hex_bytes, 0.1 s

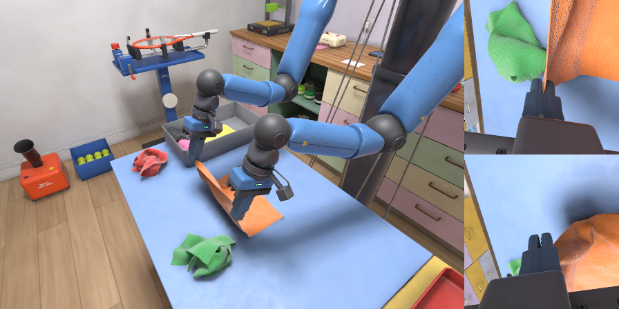R -131 473 600, -29 93 -24, 71 37 60, 2. L -2 490 396, -33 93 -17, 82 38 43, 2. Base. Camera 607, -2 62 79, 100 3 0

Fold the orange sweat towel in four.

80182480A80E7FD800F408068278018107FD801FFF800800800
